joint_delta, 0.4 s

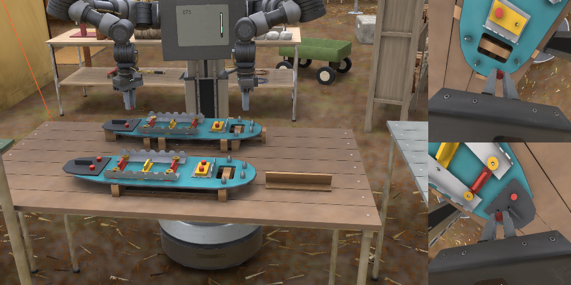R joints 112 42 -125 136 -65 -2 130, 385 -285 127, 1 0 -100, 75 -66 1, 15. L joints 103 23 -110 120 -71 4 -80, 438 158 132, -1 0 -100, -100 -7 1, 15. Torso joints 731. Base. Camera 2114 61 734, -91 -1 -41, 0 100 -3

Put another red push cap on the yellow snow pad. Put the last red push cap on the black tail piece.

R486505494520500478486485 L508358491445541516587486 T499 B500500500
